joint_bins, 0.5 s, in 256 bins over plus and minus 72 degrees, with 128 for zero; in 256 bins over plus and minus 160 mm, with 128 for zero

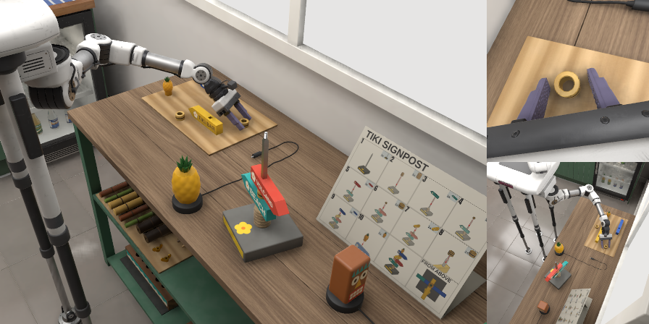R joints -52 84 103 96 80 35 26, 835 -99 26, 35 -61 -71, -87 -49 -1, 55. Torso joints 672. Base. Camera -101 -1319 1035, 48 63 -61, 80 -60 1

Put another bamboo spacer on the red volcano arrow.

128 128 128 128 128 128 128 41 128 128 128 128
